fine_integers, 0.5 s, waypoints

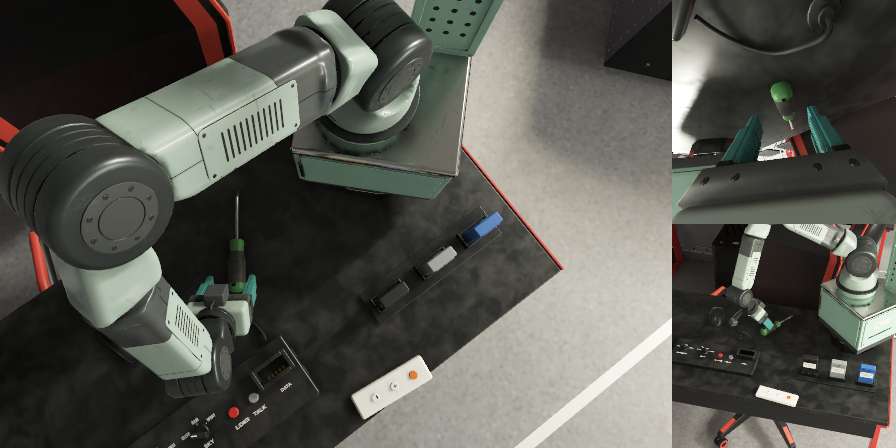R 307 -212 74, -52 -10 -85, 19 -98 0, 64. Camera 323 -24 906, -18 -2 -98, -16 99 0
30692,-21192,7374,29618,2815,-8480,6400

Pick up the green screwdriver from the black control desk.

28965,-21489,5940,29625,2793,-8386,6400
